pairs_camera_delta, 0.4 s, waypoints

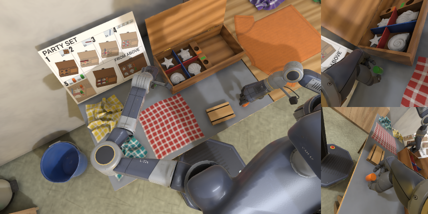R 411 -23 957, 1 32 95, -95 29 -9, 23, tips 15 20 124, 15 73 126, 6 43 75, -10 40 66, -21 39 59. L -32 -127 998, 1 32 95, -20 93 -31, 24, tips 15 -20 124, 16 -73 126, 6 -44 74, -10 -40 66, -21 -39 60. Base. Camera 946, -1 -32 -95

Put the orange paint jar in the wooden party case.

R: position x=+0 y=+0 z=+0 grip=-9 thumb thumb_x=+0 thumb_y=+6 thumb_z=+0 index index_x=+0 index_y=-6 index_z=-1 middle middle_x=+0 middle_y=+0 middle_z=+0 ring ring_x=+0 ring_y=+0 ring_z=+0 little little_x=+0 little_y=+0 little_z=+0 | L: position x=+0 y=+0 z=+0 grip=-10 thumb thumb_x=+0 thumb_y=-7 thumb_z=+0 index index_x=+0 index_y=+8 index_z=+0 middle middle_x=+0 middle_y=+0 middle_z=+0 ring ring_x=+0 ring_y=+0 ring_z=+0 little little_x=+0 little_y=+0 little_z=+0 | base forward=+0 left=+0 turn_left=+0.0
